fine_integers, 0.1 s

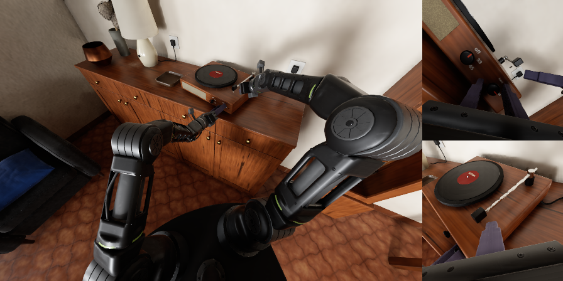R 633 -374 128, 76 -3 -64, -4 -100 0, 0. L 634 -263 44, 54 -84 0, -65 -42 64, 40. Camera 44 -24 564, 58 -18 -80, -29 -96 0
63275,-37368,12772,28327,-504,13188,0,63446,-26299,4373,16680,-2584,11219,3966

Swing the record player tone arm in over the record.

63255,-37347,12743,28324,-503,13186,38,62965,-25597,4389,16682,-2570,11210,3966
